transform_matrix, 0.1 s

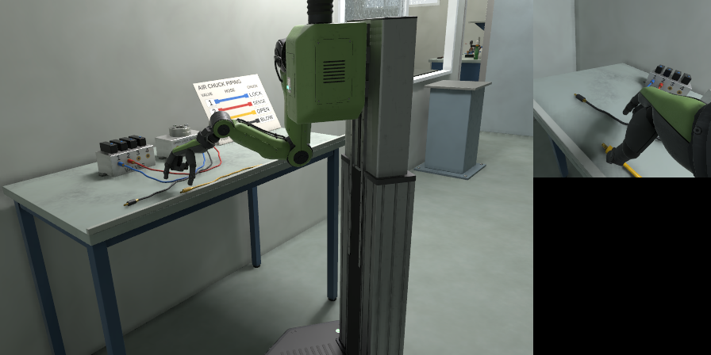R 449 -226 906, 30 22 -93, 81 -57 12, 51, tips 15 2 125, 15 92 126, 6 44 74, -10 41 66. Base. Camera 413 1120 1343, -17 -93 -32, -98 20 -4
matrix: 0.506 0.809 0.299 0.449 0.788 -0.575 0.220 -0.226 0.350 0.124 -0.929 0.906; gripper: 0.051; thumb: 0.015 0.002 0.125; index: 0.015 0.092 0.126; middle: 0.006 0.044 0.074; ring: -0.010 0.041 0.066
base: 0.000 0.000 0.000

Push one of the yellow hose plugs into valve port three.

matrix: 0.512 0.811 0.285 0.448 0.785 -0.576 0.229 -0.226 0.350 0.107 -0.931 0.889; thumb: 0.015 0.002 0.124; middle: 0.006 0.044 0.073
